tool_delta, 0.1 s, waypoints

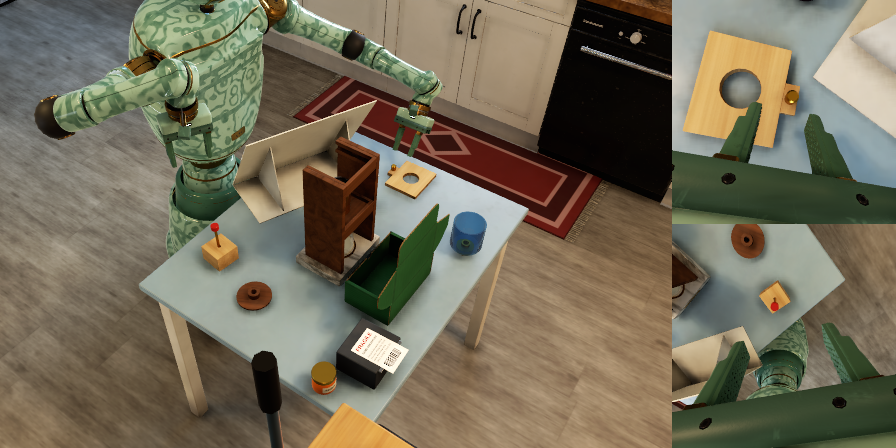R -322 983 1169, -1 100 1, -91 0 -42, 72. L 224 1327 1617, -31 83 -46, -82 1 58, 44. Base. Camera 1402, 1 72 70, 100 -1 0

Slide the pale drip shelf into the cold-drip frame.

R501500500 L501502509500500500500 B500500500
